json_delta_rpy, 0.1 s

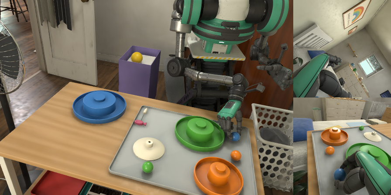R 518 -41 32, 42 25 -87, 52 -86 0, 20, tips 15 22 125, 15 69 126, 6 44 74, -10 40 66, -21 39 59. L 411 87 259, 46 -87 17, -88 -47 -4, 96, tips 15 12 123, 21 -106 124, 4 -106 125, -13 -107 122, -28 -104 102. Base. Camera 1243 -466 655, -84 7 -54, 4 100 7

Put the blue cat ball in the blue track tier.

{"right": {"grip": 0.04}}
